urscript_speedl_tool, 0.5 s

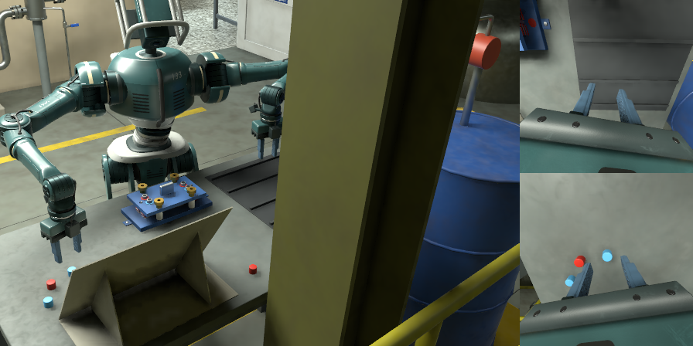R -462 971 1194, 0 100 0, 59 0 81, 51. L 77 873 1640, 0 100 1, 89 0 46, 41. Base. Camera 1041, 3 50 87, 100 -6 0

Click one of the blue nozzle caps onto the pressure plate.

speedl(in_tool([-0.005, 0.001, 0.023, 0.00, 0.00, -0.02]), a=5) # right
rq_move(163) # right
speedl(in_tool([0.000, 0.000, 0.000, 0.00, 0.00, 0.00]), a=5) # left
rq_move(161) # left
set_base([0.000, 0.000, 0.000])
